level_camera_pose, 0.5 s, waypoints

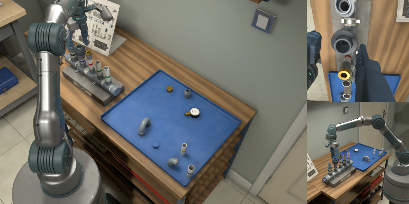R -330 969 1160, -1 100 0, 82 0 57, 65. Base. Camera 1209, 1 78 63, 100 -1 0
R418742540499600500582500557065 B500500500

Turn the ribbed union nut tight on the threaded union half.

R410742543500600500484500599065
